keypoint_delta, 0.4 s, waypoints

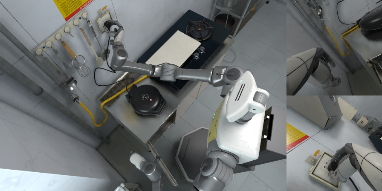R -297 816 850, -74 -6 67, 67 3 74, 28, tips 15 29 134, 26 72 135, 6 73 135, -11 47 60. L -194 1327 173, -20 97 14, 80 24 -55, 24, tips 14 -23 134, 17 -79 135, 7 -47 80, -11 -43 71. Base. Camera 1953, -10 90 42, 99 11 0

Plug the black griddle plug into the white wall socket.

R500500500498499497504499503t500499500i500502500m500502500r500500500 L500503500491496507510502493t501492500i500509500m500500500r500500500 B500500500
